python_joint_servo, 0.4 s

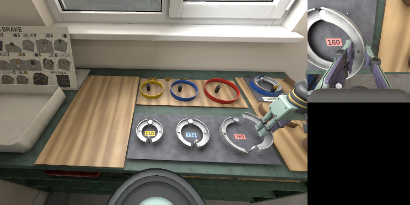R joints 110 103 -79 106 105 -97 -2, 495 -388 72, 0 0 -100, 0 -100 0, 22. Torso joints 562. Base. Camera 235 3 490, 67 3 -74, 4 -100 0
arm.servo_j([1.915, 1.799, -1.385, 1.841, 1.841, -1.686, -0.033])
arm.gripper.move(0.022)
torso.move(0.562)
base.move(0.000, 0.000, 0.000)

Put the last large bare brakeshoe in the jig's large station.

arm.servo_j([1.919, 1.783, -1.413, 1.862, 1.821, -1.660, -0.025])
arm.gripper.move(0.000)
